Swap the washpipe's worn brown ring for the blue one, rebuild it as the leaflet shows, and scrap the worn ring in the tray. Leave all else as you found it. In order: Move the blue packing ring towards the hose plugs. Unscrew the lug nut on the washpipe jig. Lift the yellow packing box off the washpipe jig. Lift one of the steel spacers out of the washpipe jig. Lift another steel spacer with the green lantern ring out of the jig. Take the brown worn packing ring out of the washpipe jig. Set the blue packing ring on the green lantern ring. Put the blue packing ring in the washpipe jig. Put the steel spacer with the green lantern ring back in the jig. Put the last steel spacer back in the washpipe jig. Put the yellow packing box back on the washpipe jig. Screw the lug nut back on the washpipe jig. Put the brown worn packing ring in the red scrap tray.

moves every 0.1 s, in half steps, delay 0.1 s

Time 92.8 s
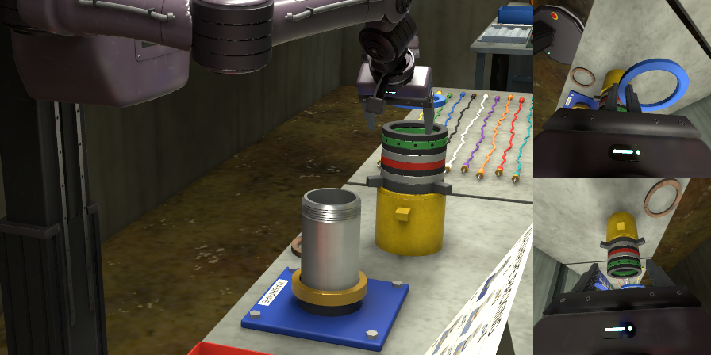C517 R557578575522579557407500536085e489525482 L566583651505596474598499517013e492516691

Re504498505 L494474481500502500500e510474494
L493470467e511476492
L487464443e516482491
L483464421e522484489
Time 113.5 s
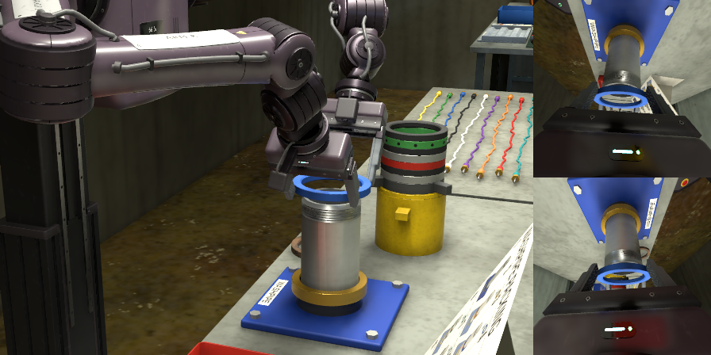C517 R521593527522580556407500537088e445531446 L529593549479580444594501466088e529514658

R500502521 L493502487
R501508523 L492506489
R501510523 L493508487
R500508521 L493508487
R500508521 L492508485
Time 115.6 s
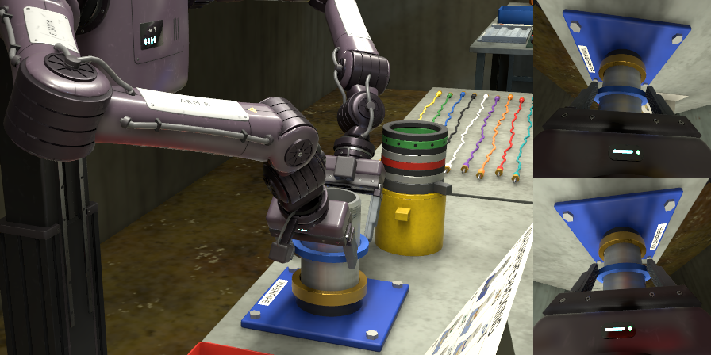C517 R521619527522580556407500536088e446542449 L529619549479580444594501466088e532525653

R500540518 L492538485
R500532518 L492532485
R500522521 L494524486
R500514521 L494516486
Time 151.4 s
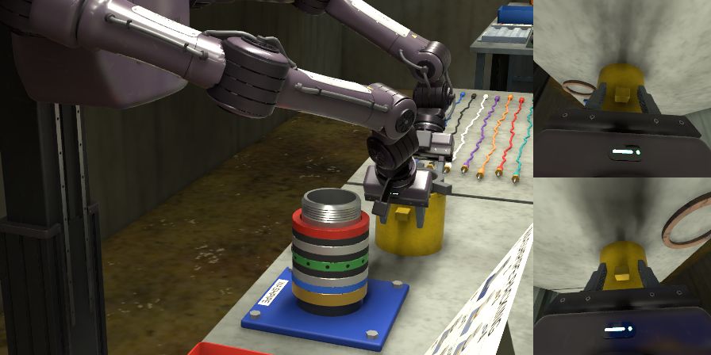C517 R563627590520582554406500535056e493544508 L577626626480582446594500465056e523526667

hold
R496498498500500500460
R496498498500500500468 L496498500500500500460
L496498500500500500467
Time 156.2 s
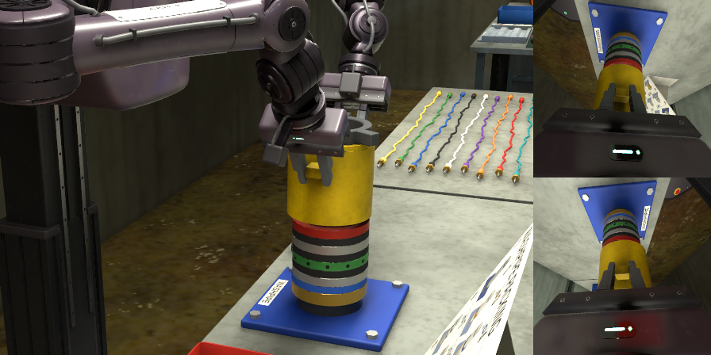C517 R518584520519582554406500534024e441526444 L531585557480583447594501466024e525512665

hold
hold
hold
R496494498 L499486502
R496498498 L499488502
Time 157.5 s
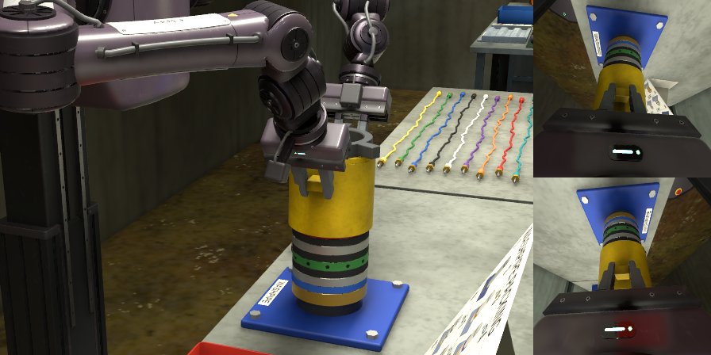C517 R519589520519582554406500534024e441528444 L532589557480583447594501466024e525514665

hold
R495508497 L500498500
R496524498 L500516500
R496534498 L499526502
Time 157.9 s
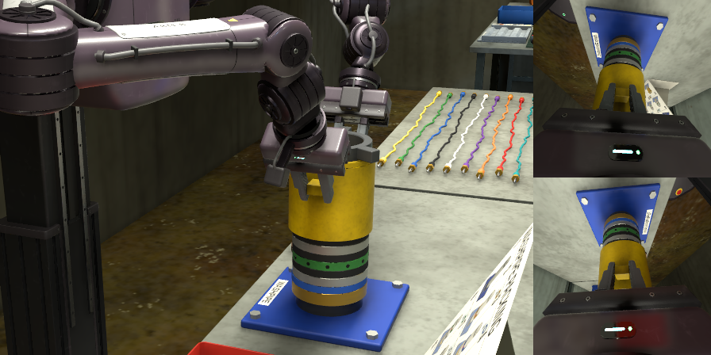C517 R519592520520582554406500534024e440529444 L532592557480583447594501466024e526514664

R497536496 L500526500
R495538497 L499528502
R493536496 L497530501
R495530497 L497524501
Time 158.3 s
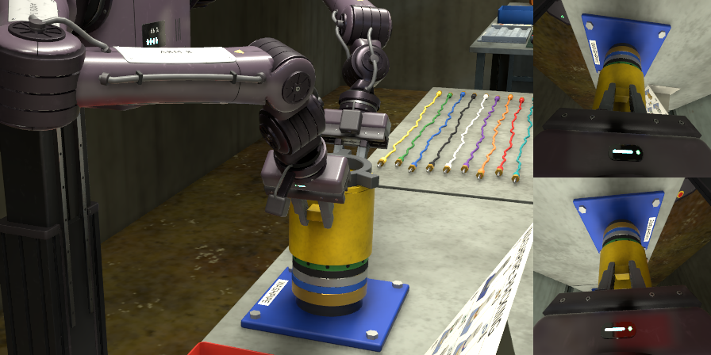C517 R519601520519582554406500534024e441532445 L532601557480582447594501466024e527518663

R495522497 L499516502e507502490
R495518497 L499510502
R495516497 L500510500
R495518497 L497510501
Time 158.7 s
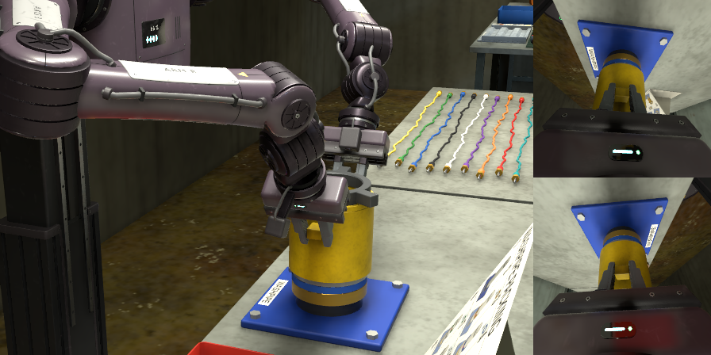C517 R519608520520582554406500534024e441535446 L532608557480582447594500466024e528520661

R495516497 L499508502
R495514497 L500506500
R495510497 L500504500
R495512497 L497504501
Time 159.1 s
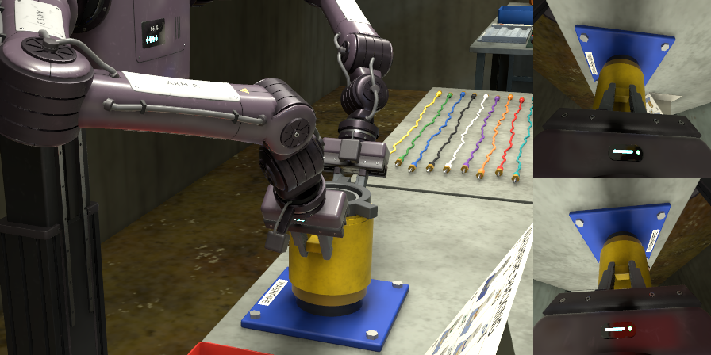C517 R519613520520582554406500534024e442537446 L532613557480582447594500466024e528522660

R495512497 L499504502
L500498500
R496508500499500502532 L498500499498500499532
hold
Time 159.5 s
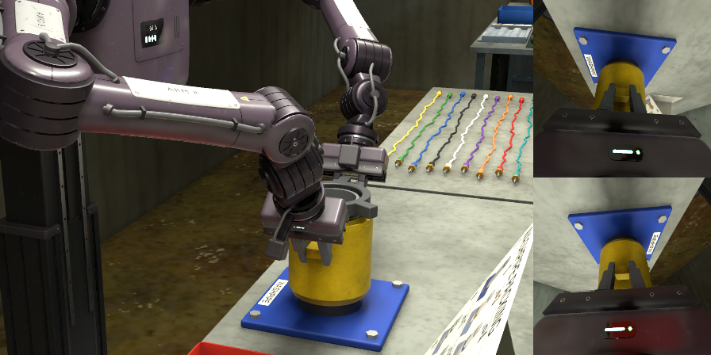C517 R519615520520581554406500534024e442538447 L532615557481582447594500466024e529523659

hold
hold
hold
R495500502498500499500
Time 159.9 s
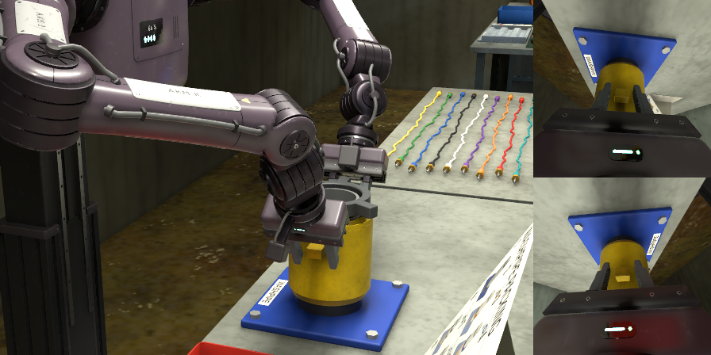C517 R519616520519582554406500534051e442538447 L532615557481582446594500466047e529524659

R495498502 L497498501
R497500501500500500500
R497500501
hold
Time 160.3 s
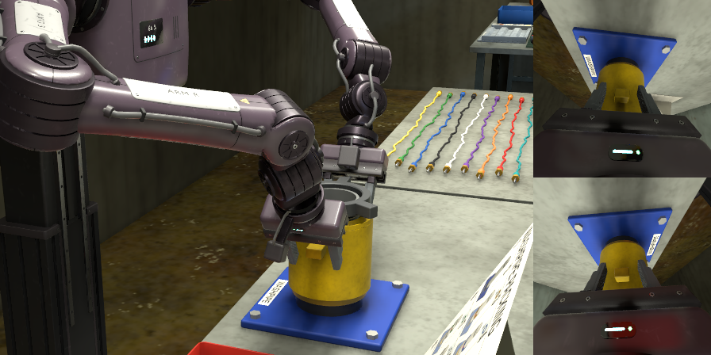C517 R519616520520582554406500534056e442538447 L532615557481582446594500466056e529524659

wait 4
R499498502 L499498502
hold
L499498502
R499498502
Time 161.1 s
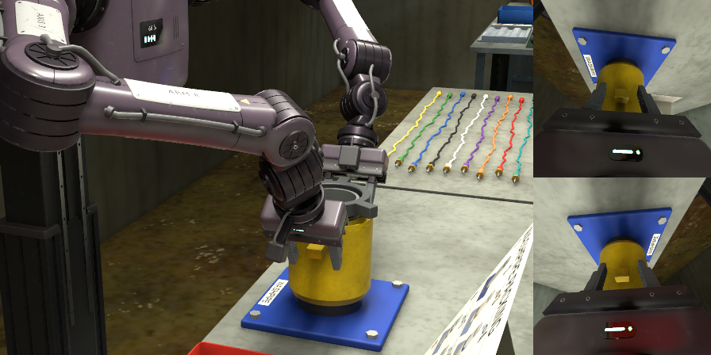C517 R519616520519582554406500534056e442538447 L532615557481582446594500466056e528524659

hold
hold
R496480498 L498480504
R494458494500500500529 L499460506500502500529
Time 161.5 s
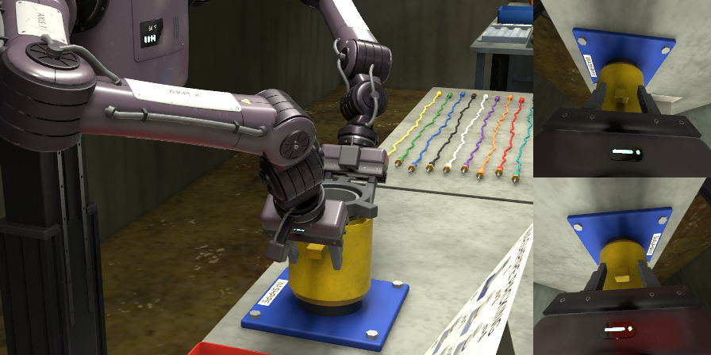C517 R519616520519582554406500534056e443538447 L532615557481582446594500466056e528524660

R490434488 L501438514
R482420479e481462485 L502424526
R473416465500502500500e462456482 L501420541e471466541
R463422455 L501422557
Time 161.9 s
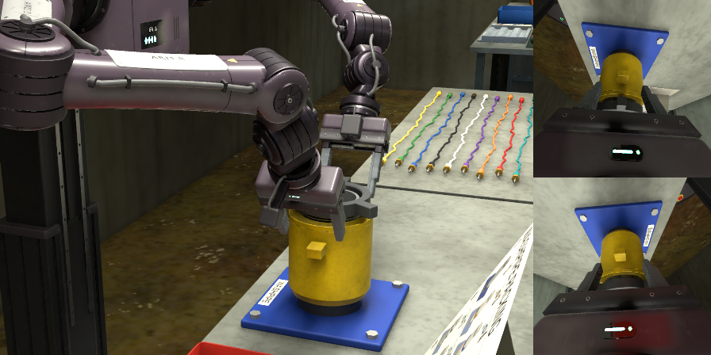C517 R516601516520582554406500534080e439532445 L533601561481582446594500465079e525519665

R461428454 L504426561499502502500
R464436456500500500500 L504436556
R473452465 L503452542
R483468477 L501470528
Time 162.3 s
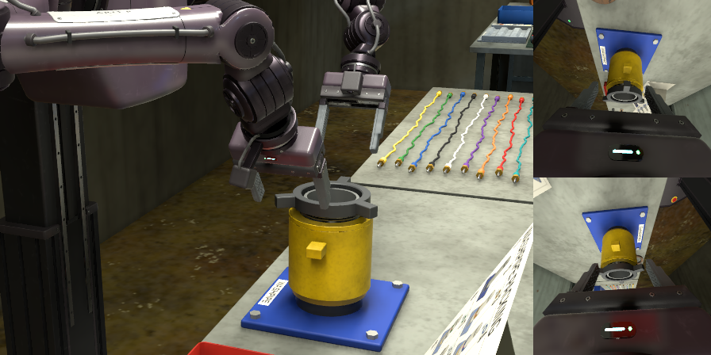C517 R509586506521582553407501536085e426525442 L534586573480582446594500465085e515515676

R491484491 L502486513
L500496504
hold
hold
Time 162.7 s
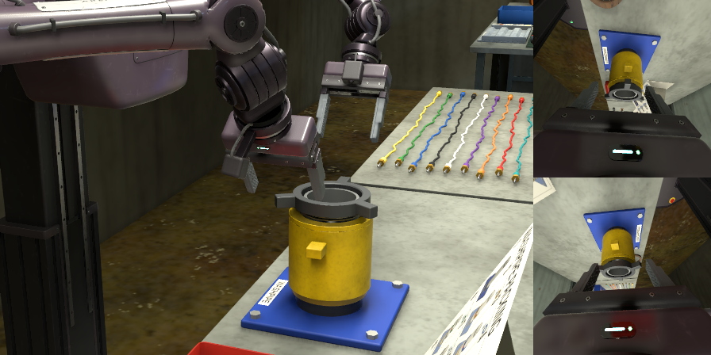C517 R507583504520582554406500535085e423523442 L534583576479582446593500464085e512514679

hold
hold
hold
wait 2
L493500492505492498460
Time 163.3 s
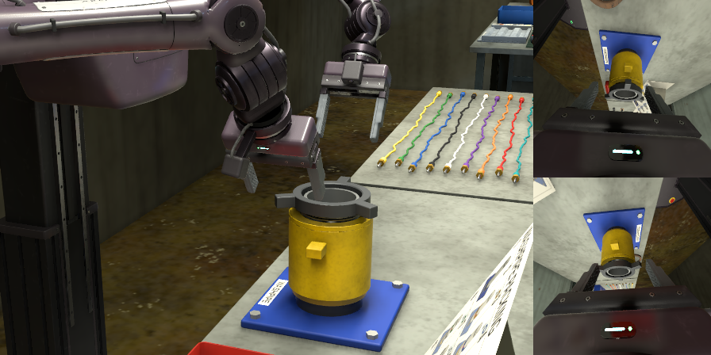C517 R507583504520582554406500535085e423523442 L534583576479582446593500464085e512514679

L487502482510484498460
L483502473514480499460
L480502469517476498500
L479502466519472499460
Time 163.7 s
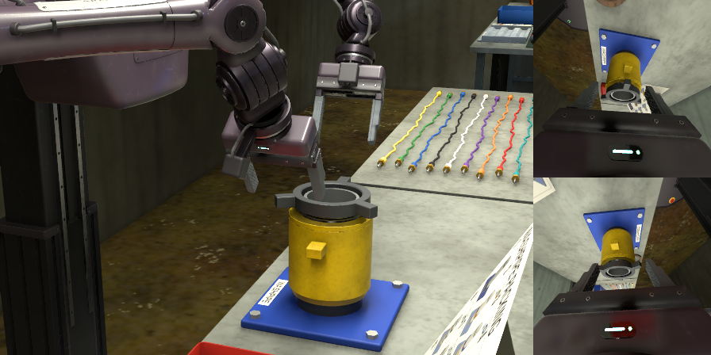C517 R507583504520582554406500535085e423523442 L532584573485585450597502474078e515513676

L479502466519472499460e546478447
L478502468520474497460e549476438
L477504470518474496460e545476431
L479506471517474498460
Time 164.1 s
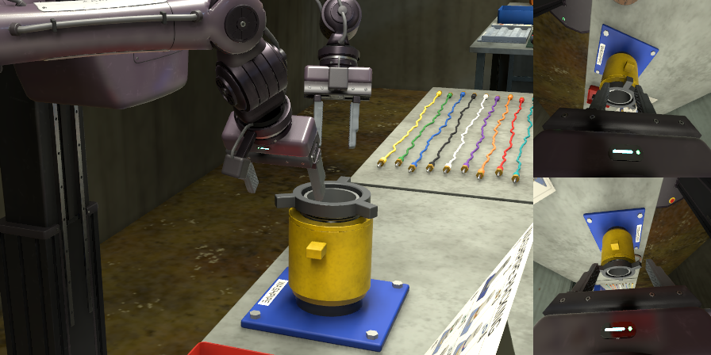C517 R507583504520582554406500535085e423523442 L528585565496592461600502495045e525509665

L482510475514476499466
L485518481512482499500
L489526487509488500500
L492536494505492498500
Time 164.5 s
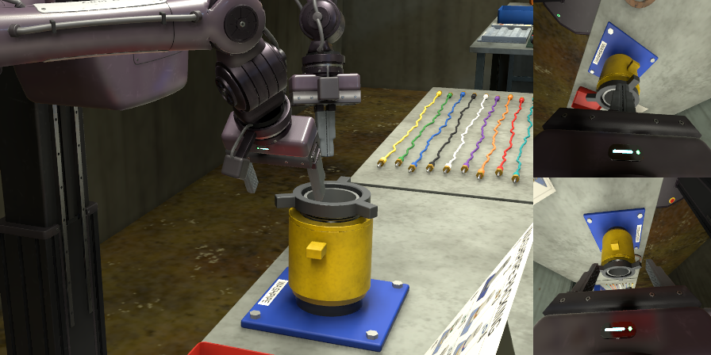C517 R507583504520582554406500535085e423523442 L524587559503596472599501512000e532506650

L494540499503496499500
L496538503
L499530502
L499516502
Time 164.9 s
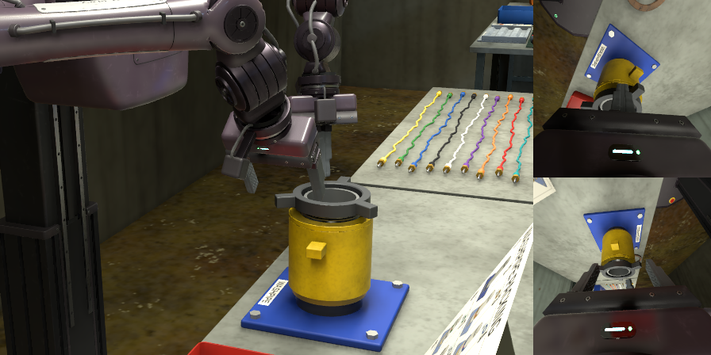C517 R507583504520582554406500535085e423523442 L523596558504597475599500516000e535509645

hold
hold
L527498501e499494502
L560498493e500494500
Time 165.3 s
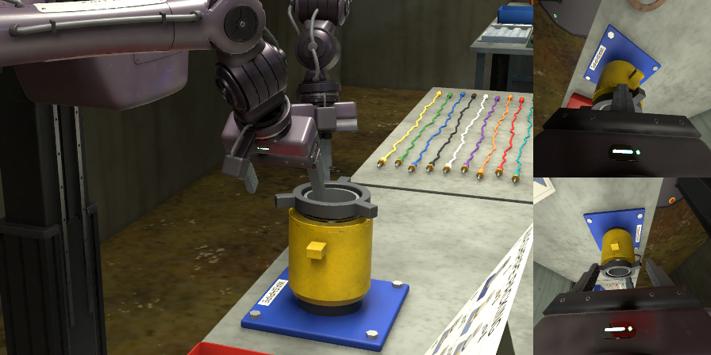C517 R507583504520582554406500535085e423523442 L523598558504597475599500516000e535511645

L578500473e507496479
L583500451
L568500427
L543500410
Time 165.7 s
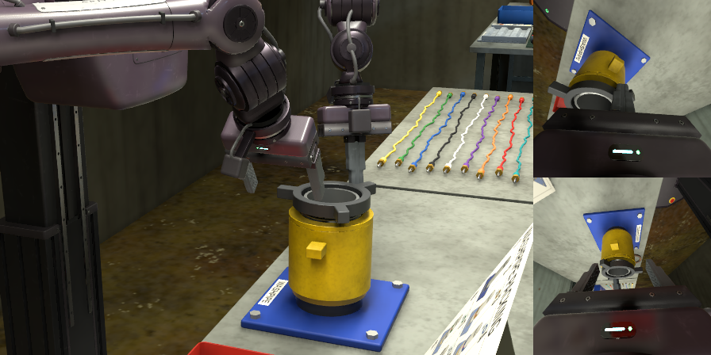C517 R507583504520582554406500535085e423523442 L539598552504597475599500516000e536510640

L512498400
L485498399e504500398
L455498410e497500403
L431498425e493506419
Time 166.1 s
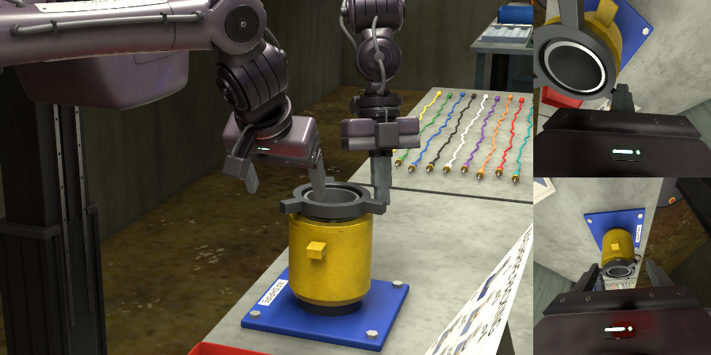C517 R507583504520582554406500535085e422523442 L543598530504597475599500516000e539510619

L411500451e492508439
L399500476e493508458
L397500507e497506480
L403498534e500502500
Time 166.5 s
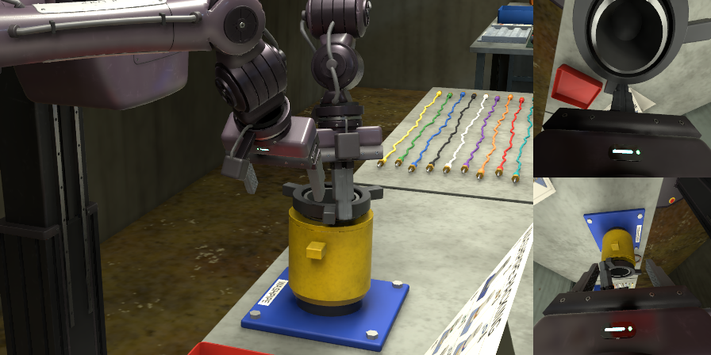C517 R507583504520582554406500535085e422523442 L525599518504597475599500516000e537511605

L415500562
L435500584
L462500598
L490500605
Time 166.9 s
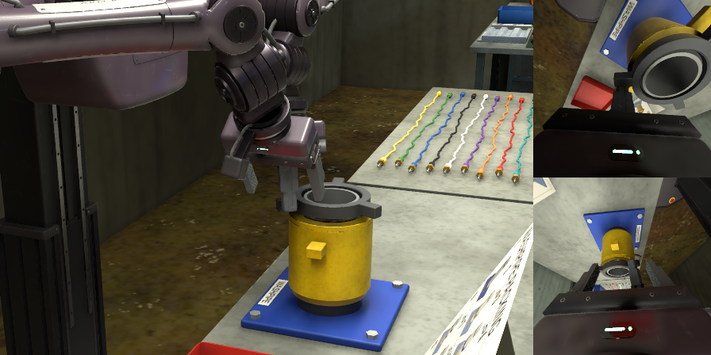C517 R507583504520582554406500535085e423523442 L507598530505597475599499516000e538512610

L520502603e500496611
L548502593e490496617
L571500571e482496606
L588500551
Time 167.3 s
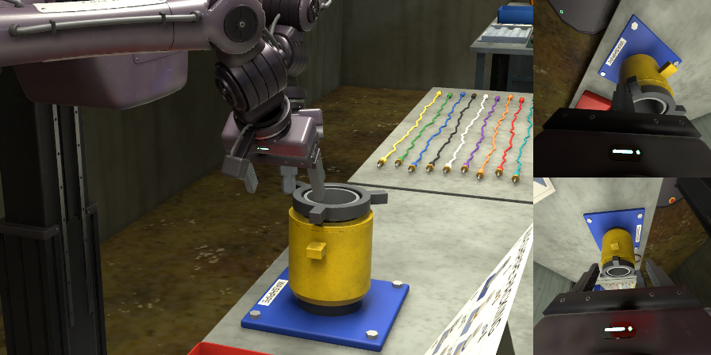C517 R507583504520582554406500535085e423523442 L511599551504597474599500516000e538512633

L600500521
L603500493
L593498461
L579498436e518494432
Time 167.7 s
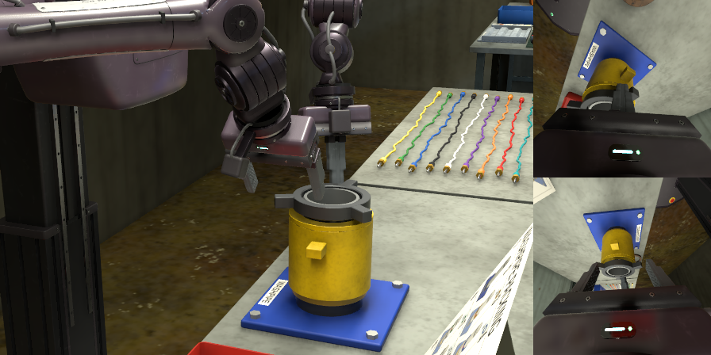C517 R507583504520582554406500535085e423523442 L532599557504597475599500516000e535512645

L554500415e519496413
L528498404e515500404
L496498401e508502400
L470498403e500504401
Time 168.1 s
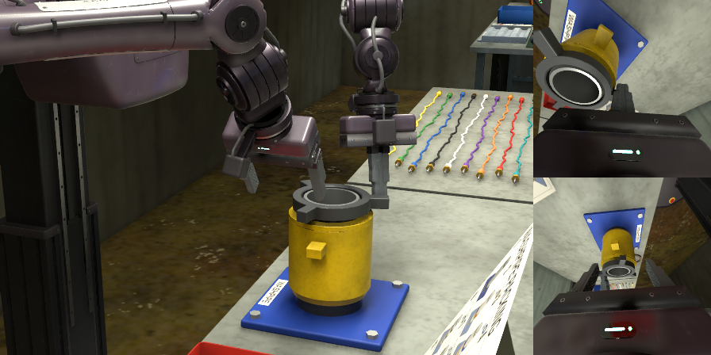C517 R507583504520582554406500535085e423523442 L545599539503597475599500516000e539511628

L442498417e496508414
L421498436e492506430
Re507498499 L404500463
L396500490
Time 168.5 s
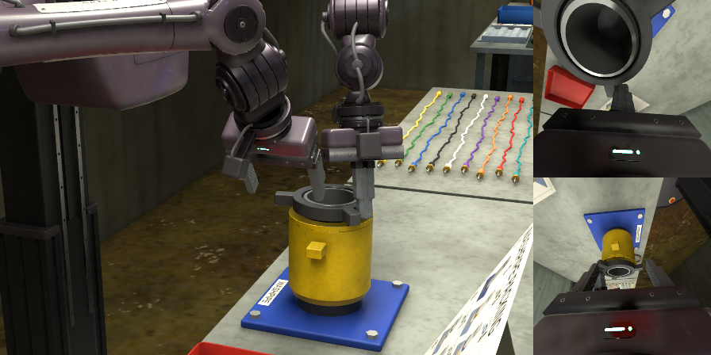C517 R507583504520582554406500535085e422523442 L534599520504597475599500516000e538512609

L397500523
L406500550
L427500574
L450500591
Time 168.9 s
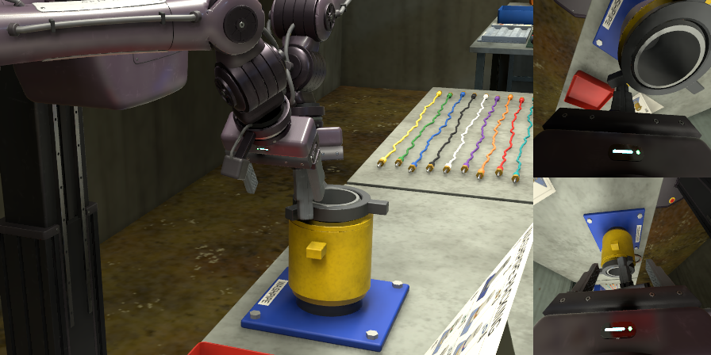C517 R507583504520582554406500535085e423523442 L512599523504597475599500516000e538513606

L477500603e507498576
L505500607e503492601
L534500597
L560500584
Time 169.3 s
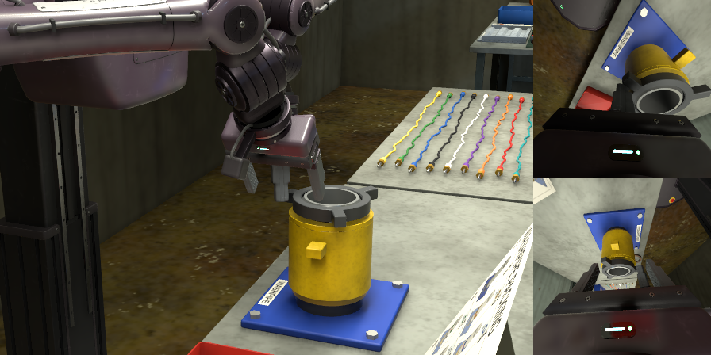C517 R507583504520582554406500535085e423523442 L507600544505597475599500516000e539513623

L581502561
L596502537
L602500504e493492521
L601498476
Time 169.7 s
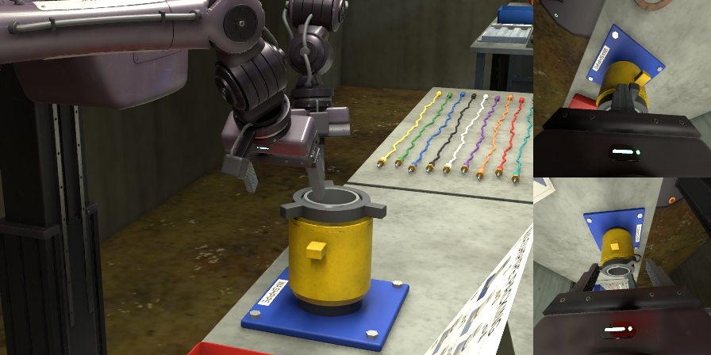C517 R507583504520582554406500535085e422523442 L523600558504597474599500516000e535513645

L586498448
L567500425
L540500408
L514498401e510500395
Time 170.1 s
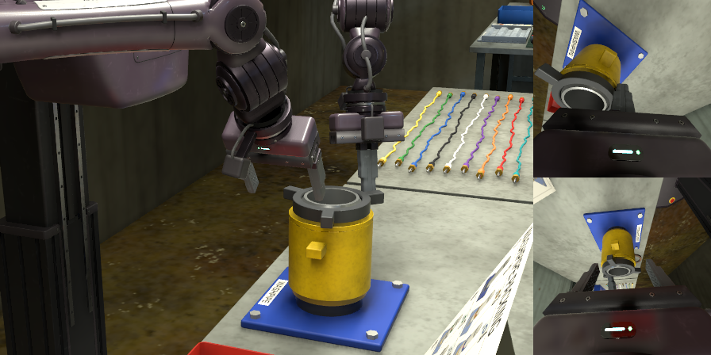C517 R507583504520582554406500535085e423522442 L543600547503597475599501516000e538513636

L483498400e503500395
L456498409e498504410
L428498426e494508422
L411498451e492506439
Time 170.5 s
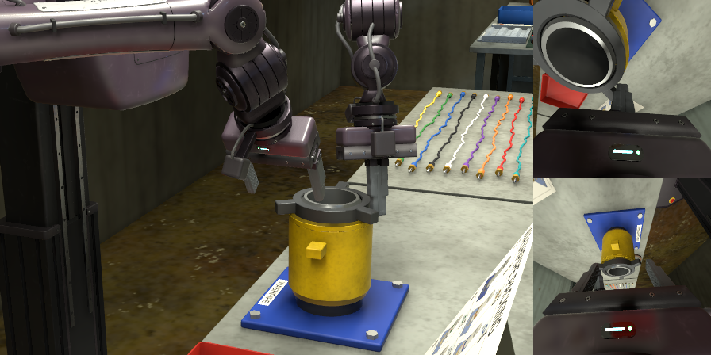C517 R507583504520582554406500535085e422523442 L540600525504597475599500516000e539513614

L400498479
L395502506
L402500536
L415500562e505506521
